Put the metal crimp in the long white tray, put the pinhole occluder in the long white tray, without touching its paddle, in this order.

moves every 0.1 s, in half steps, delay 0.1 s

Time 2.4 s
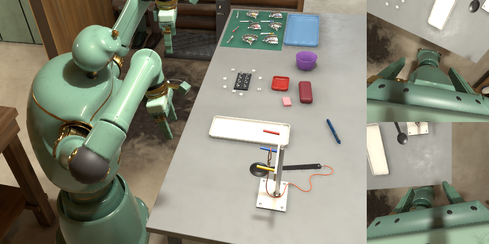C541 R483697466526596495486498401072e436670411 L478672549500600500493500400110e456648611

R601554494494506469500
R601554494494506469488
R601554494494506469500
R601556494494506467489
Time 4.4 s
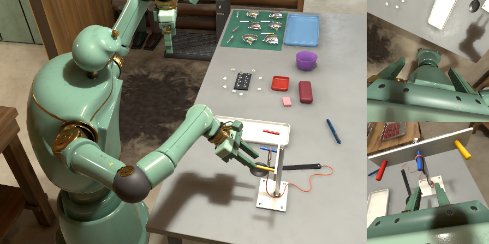C541 R538727461573566480474500404035e455691415 L478672549500600500493500400110e456648611

R523496492498500490500
R533498490496500487500
R536498487495500485500
R533496490496500487500
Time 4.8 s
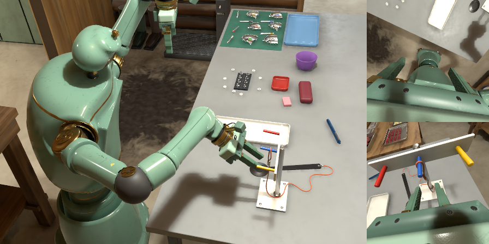C541 R544727459577560479474500404035e457693415 L478672549500600500493500400110e456648611

R525498491498500490500
R513498496499500494500
hold
hold
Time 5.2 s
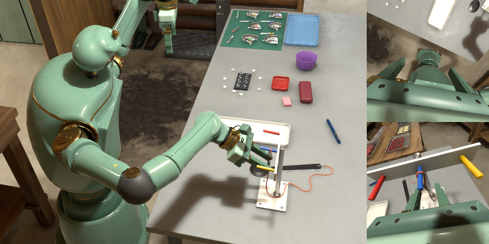C541 R549726458581555478474500404035e457694416 L478672549500600500493500400110e456648611

R498498500500500498465
hold
R500498500500500500500
hold
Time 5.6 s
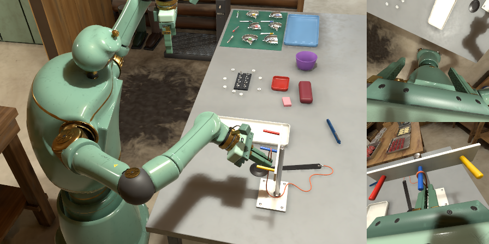C541 R549726458581554478474500404004e457694416 L478672549500600500493500400110e456648611

R498498500
hold
hold
hold
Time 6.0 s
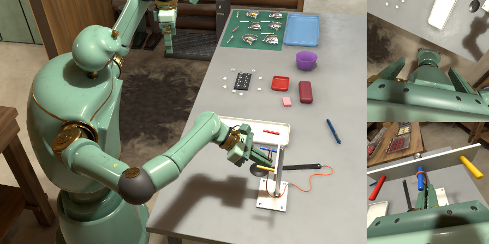C541 R549726458581554478474500404004e457694416 L478672549500600500493500400110e456648611

hold
R487492504500500502500
R469486508501500504500
R453482512501500508500
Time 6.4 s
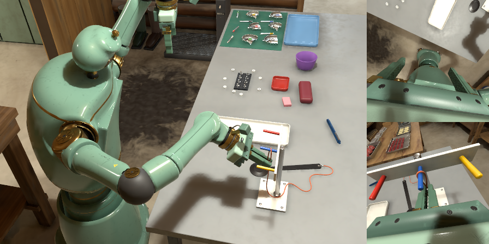C541 R547726458580555478474500404004e456692415 L478672549500600500493500400110e456648611

R442484517504500509500
R437486513504500511500
R438486503502500512500
R446486473502500510500
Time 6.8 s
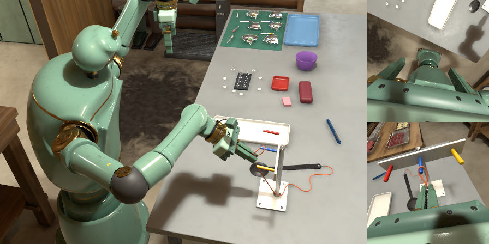C541 R534722461577561480474500403004e452688412 L478672549500600500493500400110e456648611

R458484438
R468484414501500504500
R475484407501500506500
R483482406501502506500
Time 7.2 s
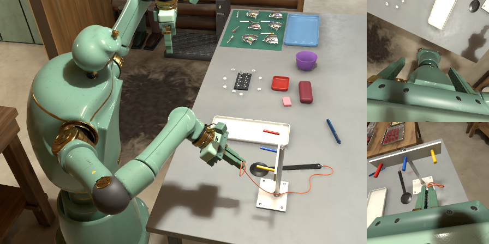C541 R526719447574564480474500403004e438691402 L478672549500600500493500400110e456648611

R493478408501502504500
R520472417501500504500
R546466429
R568464449500502502500
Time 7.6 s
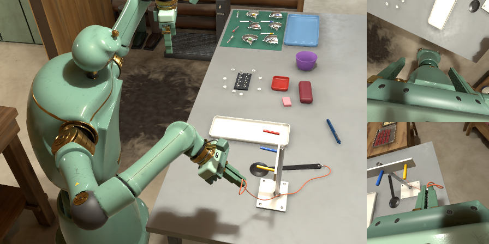C541 R528714428571567481474500403004e432693399 L478672549500600500493500400110e456648612

R581464467500502502500
R587462478
R589462486500500500500
R587464507500498500500
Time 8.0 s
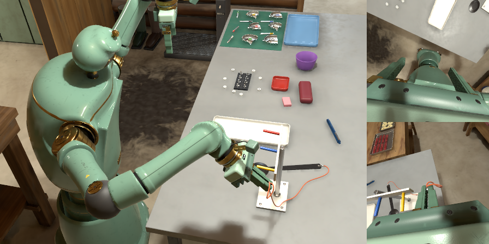C541 R546707421570569481474500404004e445688407 L478672549500600500493500400110e456648611

R581466532
R567470565498494498500
R550476595497492496500
R536480607499492496500
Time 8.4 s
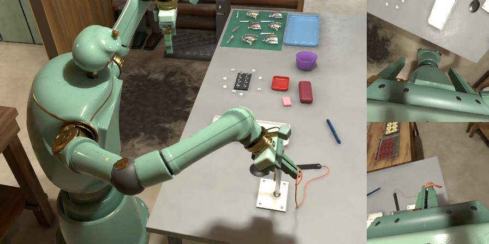C541 R562700430570570484477500403004e459684422 L478672549500600500493500400110e456648611

R530484610500492498500
R530486608500490498500
R528486609500490498500
R526484609500490498500
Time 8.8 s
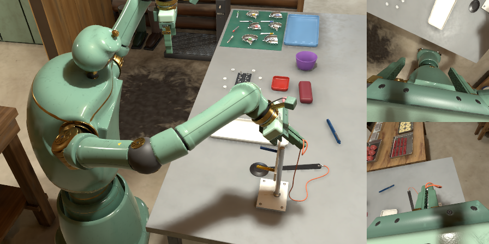C541 R569697453572568488483500401004e467681436 L478672549500600500493500400110e456648611

R524484609500492498500
R520488610501492496500
R512492610502490498500
R498496610500488502500
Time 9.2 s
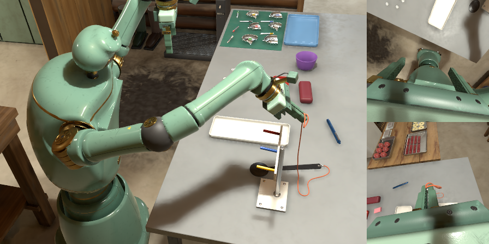C541 R574694477574567493490500401004e472679452 L478672549500600500493500400110e456648611

R485500610499488508500
R475504610500490512500
R467510608501488514500
R459524601501488514500
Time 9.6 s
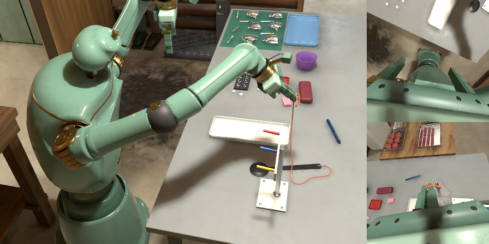C541 R570695501569572499498500400004e474677468 L478672549500600500493500400110e456648611

R458538593501486516500
R461556576499486518500
R467568555497488519500
R474580535499490518500
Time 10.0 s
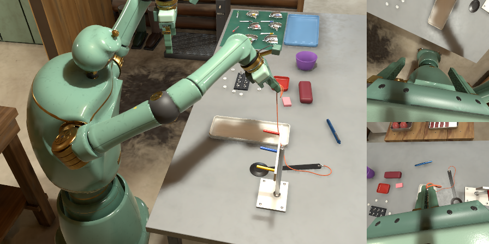C541 R562705519560580504508499400004e475680474 L478672549500600500493500400110e456648611

R477586520499490516500
R481588509499490516500
R483588505497492517500e513546494
R484588503497492515500
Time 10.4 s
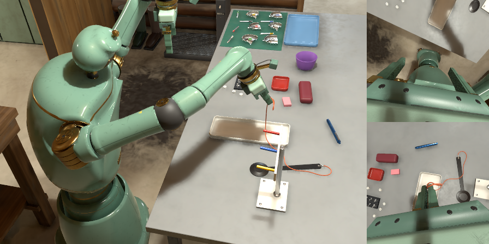C541 R558724523548587507515500401004e478689473 L478672549500600500493500400110e456648611

R484588503499492514500
R486586501499492514500
R486580501499492514500
R488562502498494511500
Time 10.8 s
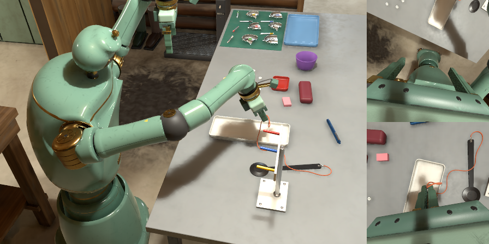C541 R555743523538592508521500402004e480698473 L478672549500600500493500400110e456648611

R490540502499496506500
R494520501
hold
hold
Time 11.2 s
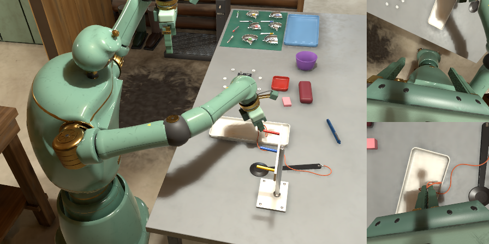C541 R554751524534594508524500403004e480701473 L478672549500600500493500400110e456648611

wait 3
R504508499
R510518498
R512524498
R512526498e501504516
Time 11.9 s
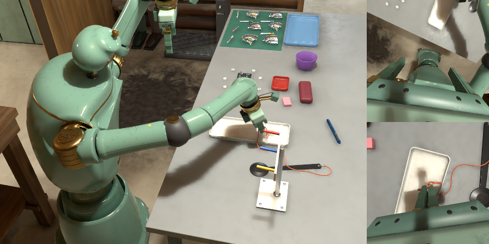C541 R555754524533594508524500403004e480703475 L478672549500600500493500400110e456648611

R510526500500500500500e498492523
R510518498500500500523e498488523
R508506497e496488513
Re499496504
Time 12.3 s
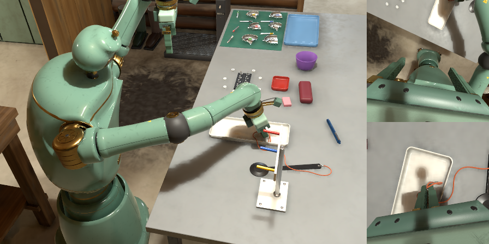C541 R558759523533594508523500403027e480701479 L478672549500600500493500400110e456648611

hold
hold
hold
hold
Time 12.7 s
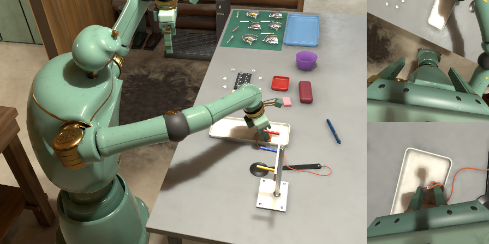C541 R558759523533594508523500403027e480701479 L478672549500600500493500400110e456648611

R498482500499502496500
R498464500501504494500
R497448496502506489500
R496440491502508487500
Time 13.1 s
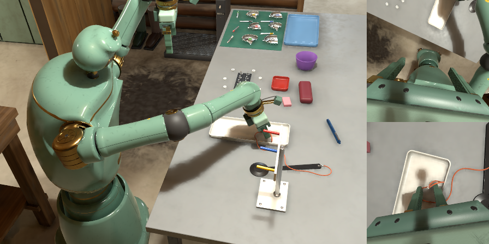C541 R558754523536593508521500402027e479697476 L478672549500600500493500400110e456648611

R496450466501512486500
R496468442501512482503
R492488420503512481500
R489502406503512481500
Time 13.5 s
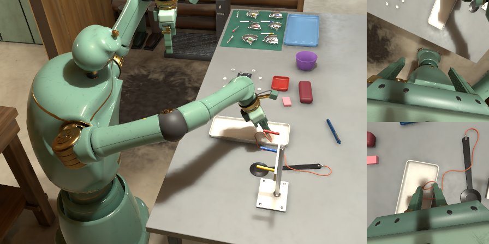C541 R557745514549587505513499401030e477688460 L478672549500600500493500400110e456648612

R490508398503514481500
R490510400503512483503
R496516413501512486500
R506524430500510488500
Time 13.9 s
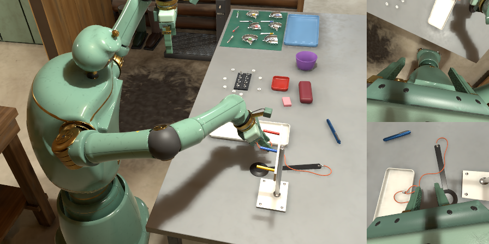C541 R555747493561580502504500400033e472688441 L478672549500600500493500400110e456648612

R513528459501506492500
R516526485
R511514496
hold
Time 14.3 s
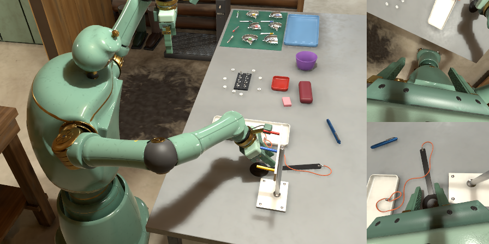C541 R558753485564577500500500400033e472691439 L478672549500600500493500400110e456648611

hold
hold
hold
hold
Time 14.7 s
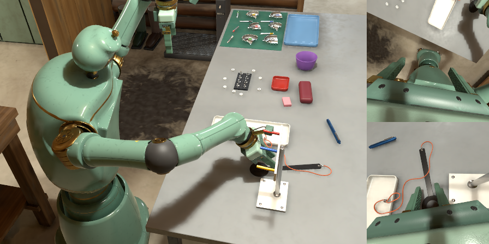C541 R558753485564577500500500400033e472691439 L478672549500600500493500400110e456648611

hold
hold
hold
hold
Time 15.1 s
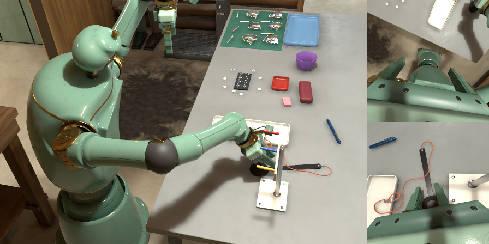C541 R558753485564577500500500400033e472691439 L478672549500600500493500400110e456648611

hold
hold
R506508501
R512520500
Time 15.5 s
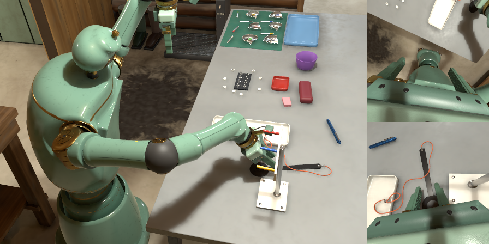C541 R558753485564577500500500400033e472692439 L478672549500600500493500400110e456648611

R514526499
R516524499
R516522499
R512520500
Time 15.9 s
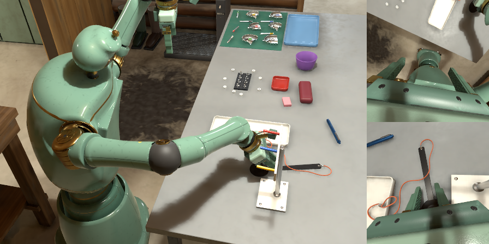C541 R562759485564577500500500400033e474696441 L478672549500600500493500400110e456648611

R506512501
hold
hold
R500500500500500500467
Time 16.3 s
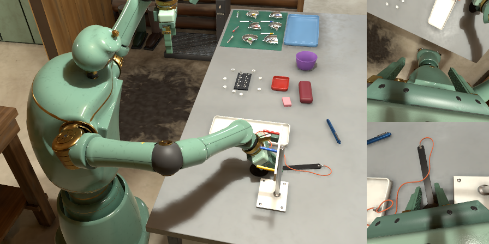C541 R563761485564577500500500400033e475697442 L478672549500600500493500400110e456648611

hold
hold
hold
hold
hold
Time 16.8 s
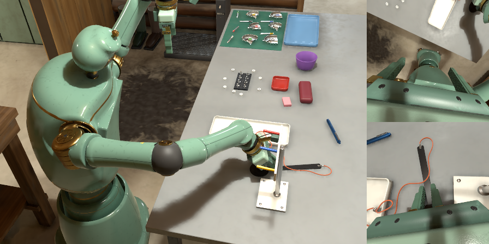C541 R563761485564577500500500400016e475697442 L478672549500600500493500400110e456648611

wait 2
R492484501
R485468505
R477454510
R473452521
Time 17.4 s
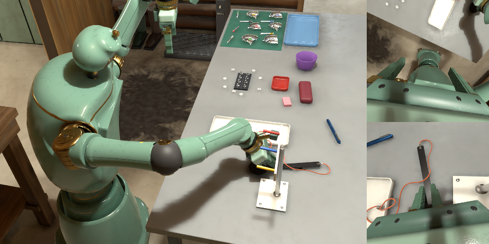C541 R561757486564577500500500400016e474693441 L478672549500600500493500400110e456648611

R471458542500504500500
R467468567500508500500
R464474584498510500500
R464478592500512500500
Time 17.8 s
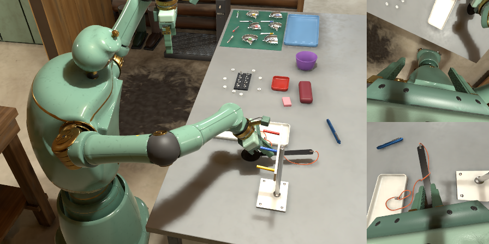C541 R555749497564576498496500400016e474686448 L478672549500600500493500400110e456648611

R464488594500512500500
R462496594500510500500
R463504596500510502500
R464510592500510502500
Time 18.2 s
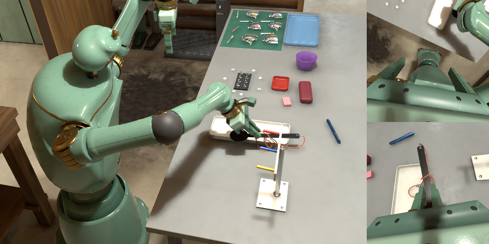C541 R547747517564576492487500401016e476684466 L478672549500600500493500400110e456648611

R464516584500510500500
R468518573500508498500
R477514555500506500500
R484508537502504500500
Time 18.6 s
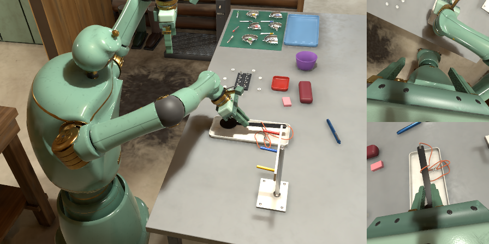C541 R540750534563576487480500402016e476686481 L478672549500600500493500400110e456648611

R491502520
R497500507500500500500
hold
hold
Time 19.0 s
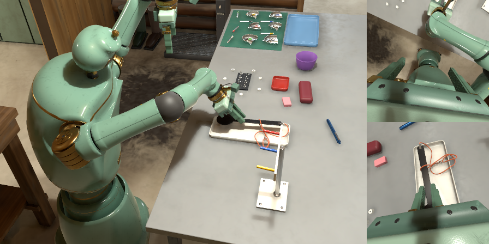C541 R539751538563577486479500402016e476686484 L478672549500600500493500400110e456648611

hold
hold
hold
hold
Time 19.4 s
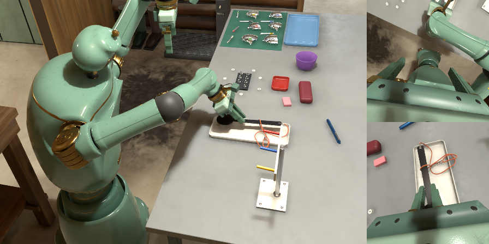C541 R539751538563577486479500402016e476686483 L478672549500600500493500400110e456648611

hold
hold
hold
hold
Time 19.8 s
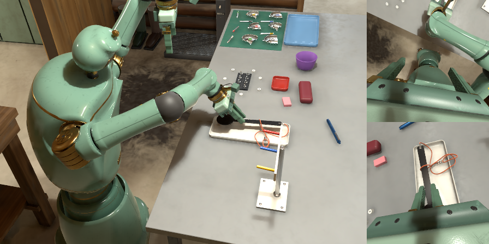C541 R539751538563577486479500402016e476686483 L478672549500600500493500400110e456648611

hold
hold
hold
hold
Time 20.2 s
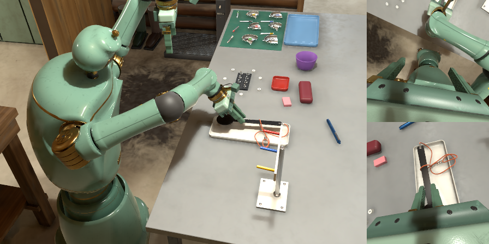C541 R539751538563577486479500402016e476686483 L478672549500600500493500400110e456648611

hold
hold
R500508500
R500518500
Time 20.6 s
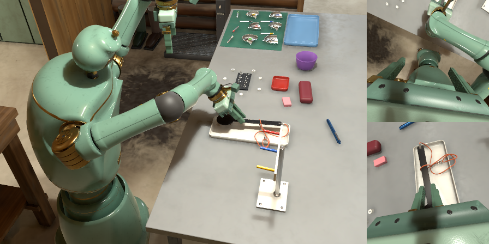C541 R539751538563577486479500402016e476687484 L478672549500600500493500400110e456648611

R500524500
R500526500
R500524500
R500520500500500500515
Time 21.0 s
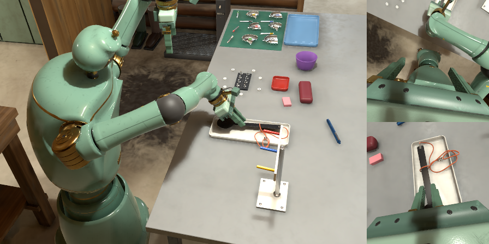C541 R539757538563577486479500402016e477690484 L478672549500600500493500400110e456648611

R500512500
hold
hold
hold
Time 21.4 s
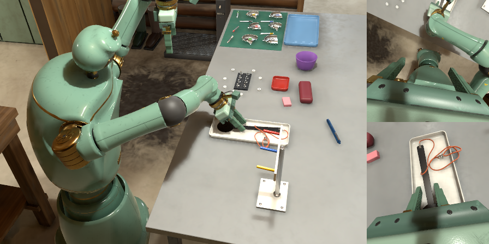C541 R540759538563577486479500402031e477691485 L478672549500600500493500400110e456648611

hold
R498482498
R498462498e499486492
R499444496
R498434490500500500536
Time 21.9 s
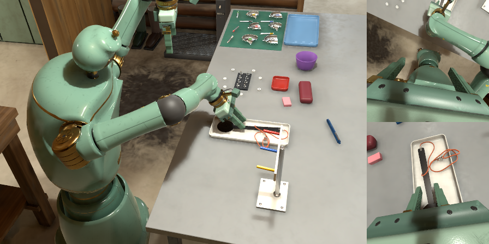C541 R539754537563577487479500402031e476688483 L478672549500600500493500400110e456648612

R496422478
R494416469500502500540
R493420461500502500530
R491428463500500500530
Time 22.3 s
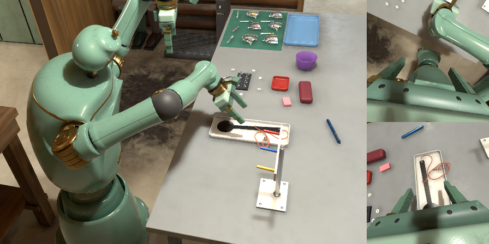C541 R539737532563577486478500402094e473677476 L478672549500600500493500400110e456648612

R495446470
R496464478
R498480488
hold
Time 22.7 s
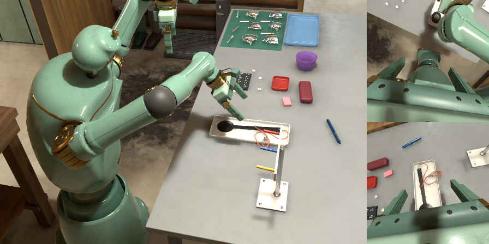C541 R537727526563577487479501402110e471672471 L478672549500600500493500400110e456648612

hold
hold
hold
hold
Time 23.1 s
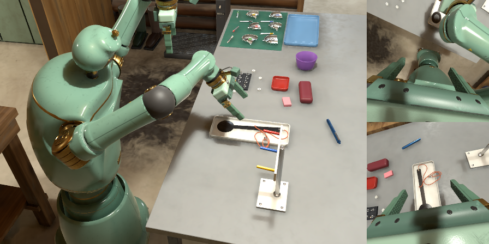C541 R537727526563577487479500402110e471672471 L478672549500600500493500400110e456648611

hold
hold
hold
hold
